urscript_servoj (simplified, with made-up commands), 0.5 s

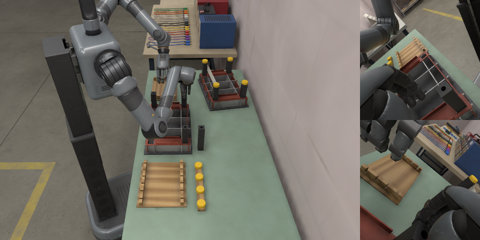R joints 17 22 -39 114 39 -73 -14, 475 13 144, 0 1 -100, 40 92 1, 24, tips 17 25 123, 25 65 125, 6 66 125, -13 57 121. L joints 95 77 -107 130 130 -43 -72, 382 119 219, 0 0 -100, 42 91 0, 54, tips 17 -11 124, 27 -82 125, 6 -82 125, -16 -82 121. Torso joints 786. Base. Camera -80 -1159 1044, 31 70 -64, 91 -42 -1
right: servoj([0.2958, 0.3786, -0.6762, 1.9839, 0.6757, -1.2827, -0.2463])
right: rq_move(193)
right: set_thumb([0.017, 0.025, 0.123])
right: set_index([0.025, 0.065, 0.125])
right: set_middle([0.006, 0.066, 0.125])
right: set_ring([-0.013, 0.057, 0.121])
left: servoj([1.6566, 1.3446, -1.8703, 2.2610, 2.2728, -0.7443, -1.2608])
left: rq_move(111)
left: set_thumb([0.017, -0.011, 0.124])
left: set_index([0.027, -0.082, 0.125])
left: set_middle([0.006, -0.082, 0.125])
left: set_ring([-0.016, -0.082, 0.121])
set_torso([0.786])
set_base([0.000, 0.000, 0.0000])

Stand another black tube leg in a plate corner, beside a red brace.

right: servoj([0.2941, 0.3800, -0.6756, 1.9857, 0.6765, -1.2823, -0.2471])
right: rq_move(3)
right: set_thumb([0.016, -0.013, 0.122])
right: set_index([0.028, 0.099, 0.126])
right: set_middle([0.006, 0.101, 0.126])
right: set_ring([-0.013, 0.040, 0.071])
left: set_thumb([0.017, -0.011, 0.123])
left: set_middle([0.006, -0.083, 0.125])
